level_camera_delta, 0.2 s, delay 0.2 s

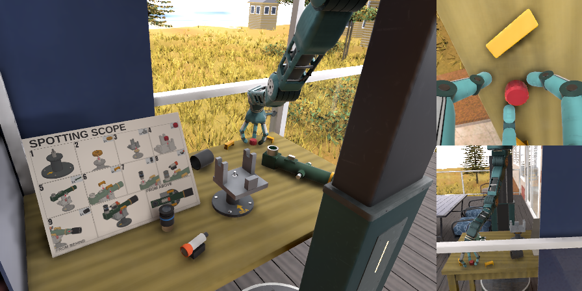R 183 571 1183, -1 100 0, -22 0 -98, 57, tips 0 -37 153, 32 18 152, -32 19 152. Base. Camera 589, 2 46 89, 100 -4 0

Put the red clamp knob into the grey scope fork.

R500500500500500500504t500489501i498499501m502499501 B500500500
